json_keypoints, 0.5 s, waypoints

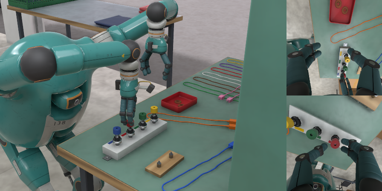R 433 32 104, 0 1 -100, 49 -87 -1, 34, tips 0 -26 145, 12 26 147, -12 25 147. L 358 258 175, 1 0 -100, 100 2 1, 69, tips 0 44 145, 12 -43 147, -12 -42 147. Base. Camera 1192 -771 704, -60 68 -42, 75 66 0
{"right": {"points": [433.1, 31.6, 223.7, 419.9, 56.2, 103.8, 446.3, 8.7, 103.5], "thumb": [0.0, -26.2, 145.3], "index": [11.5, 25.5, 146.7], "middle": [-11.5, 24.9, 146.9]}, "left": {"points": [357.2, 258.2, 295.3, 402.4, 258.9, 175.6, 313.3, 257.4, 175.1], "thumb": [0.0, 43.8, 145.5], "index": [11.5, -42.7, 146.8], "middle": [-11.5, -42.3, 146.9]}, "base": [0.0, 0.0, 0.000]}

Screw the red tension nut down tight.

{"right": {"points": [408.5, -1.0, 273.2, 379.2, 32.6, 153.1, 440.4, -33.1, 153.3], "thumb": [0.0, -43.8, 145.4], "index": [11.5, 42.8, 146.7], "middle": [-11.5, 43.4, 146.9]}, "left": {"points": [357.3, 258.3, 295.1, 402.7, 259.1, 175.4, 313.3, 257.5, 174.9], "thumb": [0.0, 44.1, 145.5], "index": [11.5, -42.7, 146.6], "middle": [-11.5, -42.6, 146.9]}, "base": [-0.2, 0.1, 0.000]}
